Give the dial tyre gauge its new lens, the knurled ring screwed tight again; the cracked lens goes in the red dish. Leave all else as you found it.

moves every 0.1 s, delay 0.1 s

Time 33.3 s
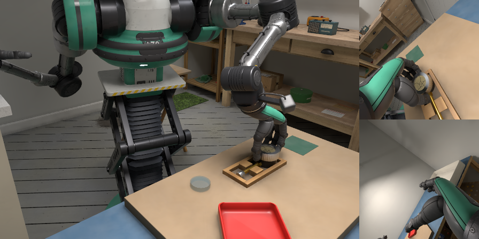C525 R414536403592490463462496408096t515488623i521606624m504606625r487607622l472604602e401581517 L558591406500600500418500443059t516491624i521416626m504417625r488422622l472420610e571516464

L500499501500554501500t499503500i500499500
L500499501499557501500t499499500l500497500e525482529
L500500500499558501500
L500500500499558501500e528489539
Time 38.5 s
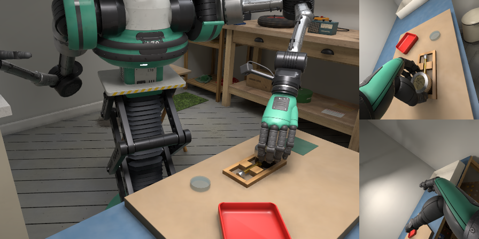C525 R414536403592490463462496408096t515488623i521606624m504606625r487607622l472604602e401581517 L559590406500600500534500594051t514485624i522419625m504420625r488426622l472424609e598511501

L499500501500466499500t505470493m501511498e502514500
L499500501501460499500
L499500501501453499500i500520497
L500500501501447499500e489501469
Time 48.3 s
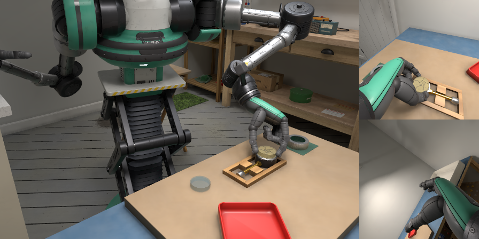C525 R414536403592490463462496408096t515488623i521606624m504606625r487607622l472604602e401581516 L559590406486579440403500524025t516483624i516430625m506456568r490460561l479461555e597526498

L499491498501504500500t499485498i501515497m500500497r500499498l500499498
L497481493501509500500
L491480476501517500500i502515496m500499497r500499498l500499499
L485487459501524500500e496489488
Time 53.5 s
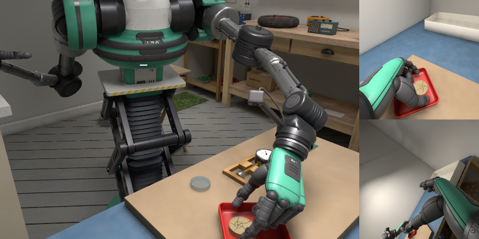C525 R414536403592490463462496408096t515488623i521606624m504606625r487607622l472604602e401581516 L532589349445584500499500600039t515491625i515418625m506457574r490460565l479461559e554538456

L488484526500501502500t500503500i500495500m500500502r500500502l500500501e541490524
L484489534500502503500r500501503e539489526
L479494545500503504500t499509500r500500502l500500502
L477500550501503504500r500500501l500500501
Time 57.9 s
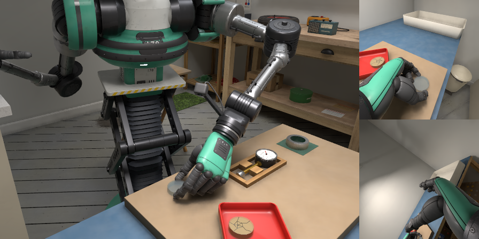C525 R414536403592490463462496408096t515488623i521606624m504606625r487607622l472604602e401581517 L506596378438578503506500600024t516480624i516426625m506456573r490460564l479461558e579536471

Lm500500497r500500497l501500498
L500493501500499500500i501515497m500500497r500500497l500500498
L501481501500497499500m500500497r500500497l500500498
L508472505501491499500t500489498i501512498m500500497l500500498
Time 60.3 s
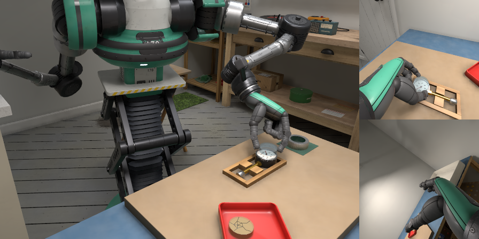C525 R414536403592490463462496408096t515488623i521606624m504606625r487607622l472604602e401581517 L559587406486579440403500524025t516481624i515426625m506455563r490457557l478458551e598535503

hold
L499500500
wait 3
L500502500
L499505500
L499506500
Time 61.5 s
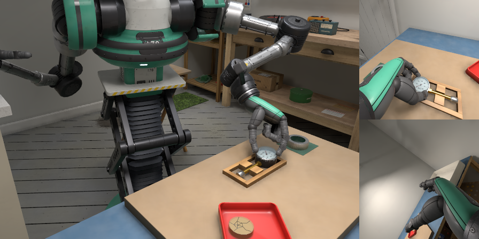C525 R414536403592490463462496408096t515488623i521606624m504606625r487607622l472604602e401581517 L559590406485579440403500524025t515481624i515427625m506455564r490457557l478458552e597537503

Lt500492499i501507499m500500501l500501501
Lt500490499i502508499
Lt500489498i502510498m500500499r500500499l500500499
Lt500491499i501508499m500500499
Lt500497500i500503500l500499500
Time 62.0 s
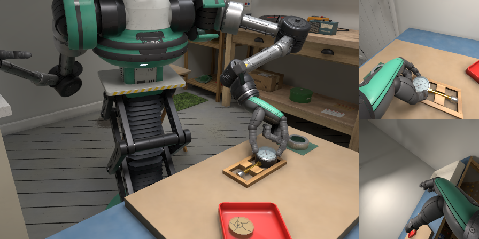C525 R414536403592490463462496408096t515488623i521606624m504606625r487607622l472604602e401581517 L559590406486579440403500524025t516481624i516427625m506455564r490458557l478459552e597537502

Lt500501500i499499500m500500501r500500501l500500501
Lt500502500i499499500r500500501
Lt500502500i500498500
Lt500502500i500498500
Lt500506500i500494500m500500501r500500501l501501501
Lt499507500i500492500m500501505r500500502l500500502
Lt499505500i500494500m500501507r500503504l501502505
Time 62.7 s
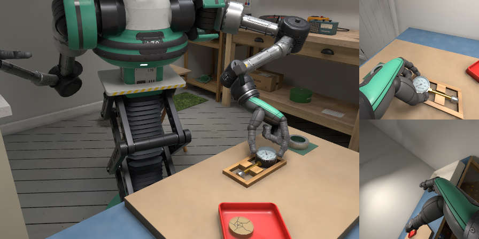C525 R414536403592490463462496408096t515488623i521606624m504606625r487607622l472604602e401581517 L559590406486579440403500524031t516485625i515423625m506455565r490458558l478459553e597537502

Lt500501500i500498500r500502504l500501503
L500497500m500500504r500502504l500500503
L500487501501499500500r500500502l500500502
L503476502504497500500m500500502r500500502l501501503e502487498
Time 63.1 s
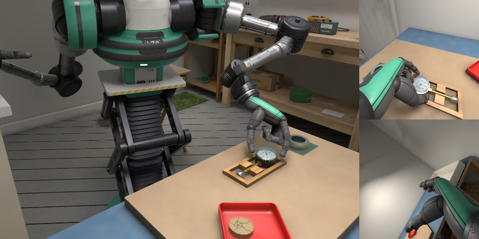C525 R414536403592490463462496408096t515488623i521606624m504606625r487607622l472604602e401581517 L559590406486579440403500524037t515489624i515417625m506456573r490460563l478460557e597537502

L514472510512492499500r500500502l501501502
L526475520519486498500r500500502
L534484527524482499500
L537493528527480500500
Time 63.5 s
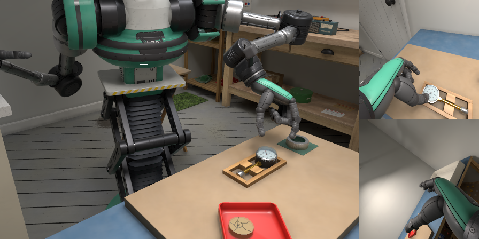C525 R414536403592490463462496408096t515488623i521606624m504606625r487607622l472604602e401581517 L565580411493587451401499512037t516489624i515417625m506456574r490460565l479461560e598531502

L536499527526481501500e499491493
L532502524523483502500
L527506521519486502500
L521510516516489502500e498497493
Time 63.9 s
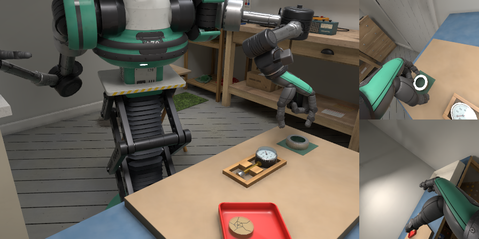C525 R414536403592490463462496408096t515488623i521606624m504606625r487607622l472604602e401581517 L581580424501599486402498483037t516489624i515417625m506456574r490460566l479461560e598527500

L513515510511492501500e498495492
L506516503506495501500e498498493
L502511501
hold
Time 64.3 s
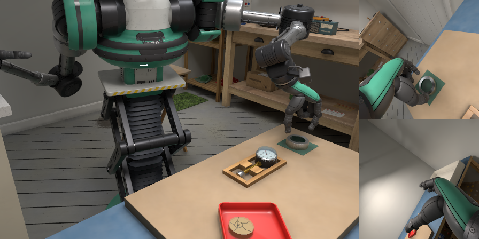C525 R414536403592490463462496408096t515488623i521606624m504606625r487607622l472604602e401581517 L586586428499600499404499473037t516489624i515417625m506456574r490460566l479461560e597526498

hold
L500500500
hold
Lt499503500i500497500m500500504r500500501
Lt499510501i502489501m499497521r500501514l500501504
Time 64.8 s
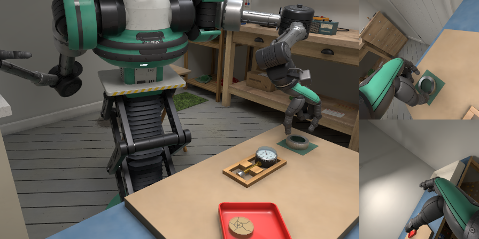C525 R414536403592490463462496408096t515488623i521606624m504606625r487607622l472604602e401581517 L586586428500600499404499473037t516489624i515417625m506456574r490460566l479461560e597527498

Lt500517500i504483500m498476542r498489539l501499526
Lt500519498i505484499m498445544r497460553l497476546
Lt500513498i504490499m499448527r496436539l492442538
Li502494498m500463507r499452516l491441516
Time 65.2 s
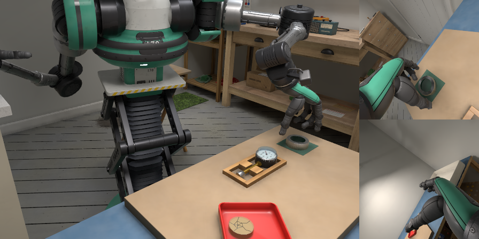C525 R414536403592490463462496408096t515488623i521606624m504606625r487607622l472604602e401581517 L586586428500600499404499473084t515508624i520398625m504419624r488437617l477450600e597527498

Lm500484499r501476500l497464498
Lm500492500r501488497l501487495
L500500500t500498501i500501500m500504500r500497498l502508503
L500503500t500493501i500506500m500512500r500506499
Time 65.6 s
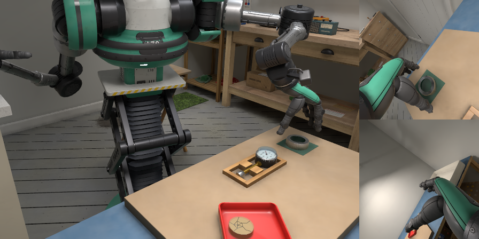C525 R414536403592490463462496408096t515488623i521606624m504606625r487607622l472604602e401581517 L586586428500600499404499473096t515512623i521399626m504394625r488396622l473401605e597527498

L500507501t500489501i501508499r500512500l500511503
L499511501t500487501i501507499m500512500r500512500l499510500
L499513501i500508499m500512500r500512500l499508499
L499514501t500493499i500512500m500512500r500512500l499505498
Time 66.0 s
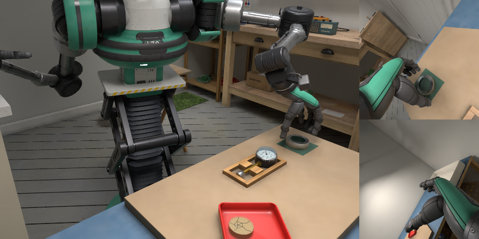C525 R414536403592490463462496408096t515488623i521606624m504606625r487607622l472604602e401581517 L586590428500600500404499473074t515498625i521408625m504410625r488409622l473419611e597528498

L500514501t500491499i500512500m500512500r500512500l500500499
L500512500t500490500i500511500m500505500r500505500l500501500
L500509500t500489500i500499500m500505500r500505500
L500505500t501492500i500504500r500505500l500503500
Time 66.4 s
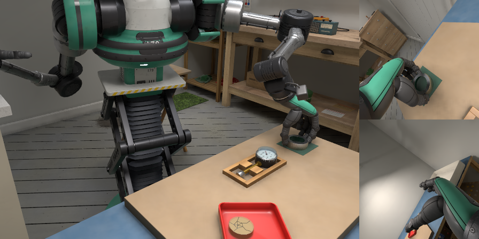C525 R414536403592490463462496408096t515488623i521606624m504606625r487607622l472604602e401581517 L586595428500600499404500473054t515490624i521421625m504421625r488421622l473422609e597530497

L500503500501500500500t502478497i500512498m500507498
Lt503466492i499521496m500510497r500502500
Lt503465492m500511497
Lt503463490i499523495m501514497r500502500l500502500
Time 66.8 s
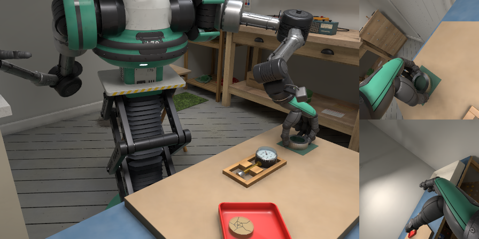C525 R414536403592490463462496408096t515488623i521606624m504606625r487607622l472604602e401581517 L586595428500600500404500473050t515487624i521421625m503422625r488426622l472424609e596530497

Lr500503500l500503500
Lt502466491r500503500
Lt502469492i499520496m501513497
Lt501472494i499518497m501512498
Lt501475495i499517497m501511498
L500500501t501477496i499515498m500510498
L500489501t501479497i499514498
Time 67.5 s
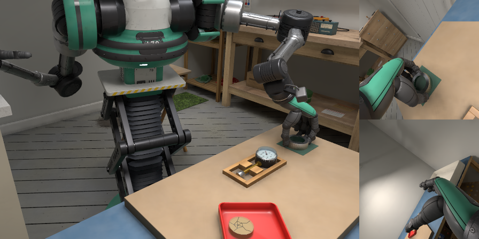C525 R414536403592490463462496408096t515488623i521606624m504606625r487607622l472604602e401581517 L586595428500600500404500473051t515487624i521421625m504422625r488429622l472427609e596530497

L499476499500498500500t501480497m500509498
L490466491500495500500m501509498e497483488
L479466483500491500500t501477496i500515498e490474472
L469476474500488500500t501474495i500516497m501510498e481472458
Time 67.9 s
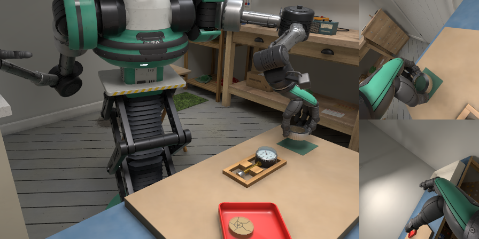C525 R414536403592490463462496408096t515488623i521606624m504606625r487607622l472604602e401581516 L583585426500600500405500468051t515488624i521421625m503423625r488429622l472427609e596527495

L463489468501486500500t501472495i499517497e472477451
L463498468501486500500e468482453
L466501471500487500500t502472495e466485458
L471503476500489500500e468487466
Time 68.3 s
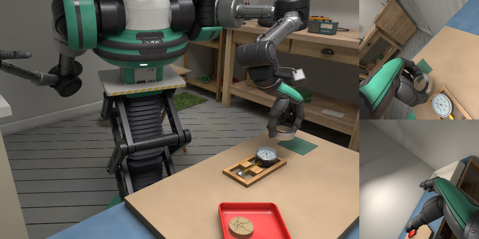C525 R414536403592490463462496408096t515488623i521606624m504606625r487607622l472604602e401581517 L568581414500600500413500450051t514488624i521422625m504422626r488429622l472427609e585517477

L476503480500491500500e470487473
L484507487500493500500e477492481
L491511492499495500500e485497488
L497509497t502473495e493500494
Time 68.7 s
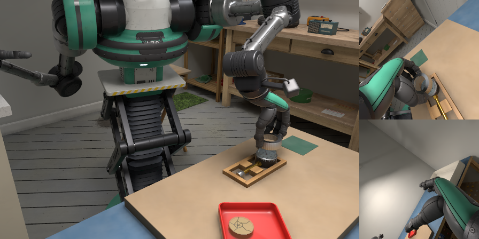C525 R414536403592490463462496408096t515488623i521606624m504606625r487607622l472604602e401581517 L559584407500600500420501440051t514488624i521422625m504422626r488429622l472427609e572513465

L499503499500499501500e498499499
L500499500
hold
hold
hold
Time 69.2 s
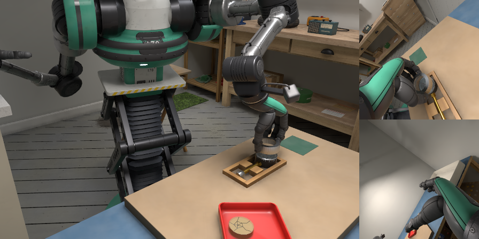C525 R414536403592490463462496408096t515488623i521606624m504606625r487607622l472604602e401581517 L558585406499600500421500438051t514488624i521422625m504422626r488429622l472427609e570512464

L501504500
L501508501
L501510501
L500509500
L500507500
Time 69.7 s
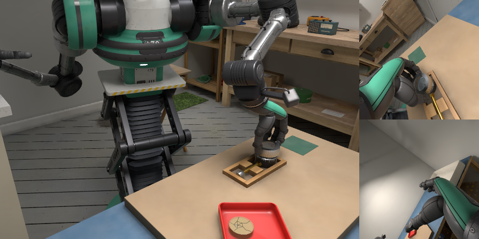C525 R414536403592490463462496408096t515488623i521606624m504606625r487607622l472604602e401581517 L559588406499600500421500438051t514488624i521422625m504422626r488429622l472427609e571514464

L500505500
L500504501
L500503501500501500500t503474495i499516497
L500503501500506500500
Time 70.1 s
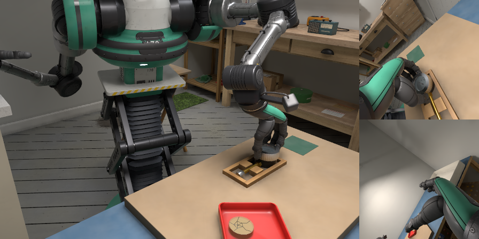C525 R414536403592490463462496408096t515488623i521606624m504606625r487607622l472604602e401581517 L559590406500600500421500438051t514488624i521422625m504423625r488429622l472427609e570515463

L500503501500513500500
L501503501500522500500
L501503501500530500500e511488511
L501503500500541500500
